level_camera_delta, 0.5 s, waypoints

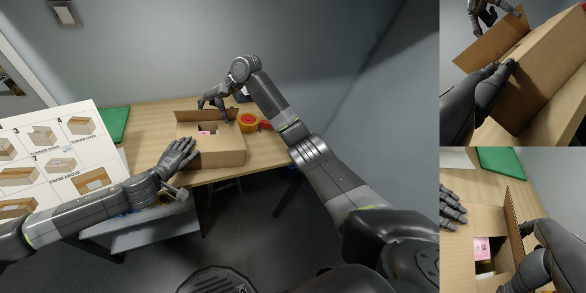R -19 383 531, 0 100 0, -87 0 49, 96, tips 15 -12 123, 20 111 122, 6 107 125, -10 40 66, -22 39 60. L -122 504 378, 15 88 45, -27 47 -84, 31, tips 58 -103 74, 27 -144 97, 4 -153 102, -18 -145 97, -40 -123 85. Base. Head -17 43. Camera 549, 1 72 69, 100 -2 0

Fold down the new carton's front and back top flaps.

R503520471499498500494t500500500i505489504m500500501r500500500l500500500 L502507497496501502496t497499500i500502502m502504504r503501502l500500500 B500500500 E500500
